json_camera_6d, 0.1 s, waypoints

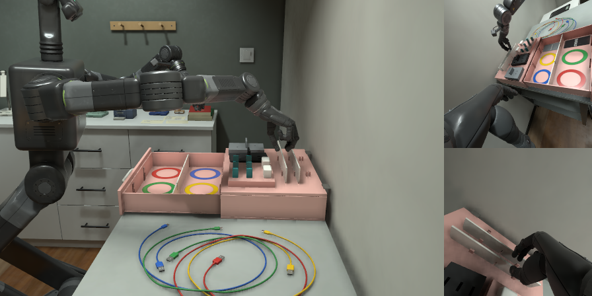R 187 -4 1187, 10 95 30, 99 -8 -7, 15, tips 15 31 125, 24 61 125, 6 62 126, -10 40 66, -21 39 59. L -139 -169 1527, 0 95 31, -74 -21 64, 96, tips 15 12 123, 21 -106 124, 4 -106 125, -13 -107 122, -28 -104 102. Base. Camera 1324, 0 -95 -31
{"right": {"position": [0.187, -0.004, 1.187], "rotation": [0.046, -0.305, 0.951, 0.994, -0.081, -0.073], "gripper": 0.015, "thumb": [0.015, 0.031, 0.125], "index": [0.024, 0.061, 0.125], "middle": [0.006, 0.062, 0.126], "ring": [-0.010, 0.040, 0.066], "little": [-0.021, 0.039, 0.059]}, "left": {"position": [-0.139, -0.169, 1.527], "rotation": [-0.675, 0.229, -0.701, -0.738, -0.207, 0.643], "gripper": 0.096, "thumb": [0.015, 0.012, 0.123], "index": [0.021, -0.106, 0.124], "middle": [0.004, -0.106, 0.125], "ring": [-0.013, -0.107, 0.122], "little": [-0.028, -0.104, 0.102]}, "base": [0.000, 0.000, 0.000]}

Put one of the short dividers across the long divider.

{"right": {"position": [0.190, 0.004, 1.190], "rotation": [0.045, -0.304, 0.952, 0.993, -0.087, -0.075], "gripper": 0.015, "thumb": [0.015, 0.032, 0.124], "index": [0.024, 0.061, 0.125], "middle": [0.006, 0.060, 0.125], "ring": [-0.010, 0.041, 0.065], "little": [-0.021, 0.039, 0.059]}, "left": {"position": [-0.140, -0.169, 1.527], "rotation": [-0.675, 0.229, -0.701, -0.738, -0.206, 0.643], "gripper": 0.096, "thumb": [0.015, 0.012, 0.123], "index": [0.021, -0.106, 0.124], "middle": [0.004, -0.106, 0.125], "ring": [-0.013, -0.107, 0.122], "little": [-0.028, -0.104, 0.102]}, "base": [-0.001, 0.000, 0.000]}
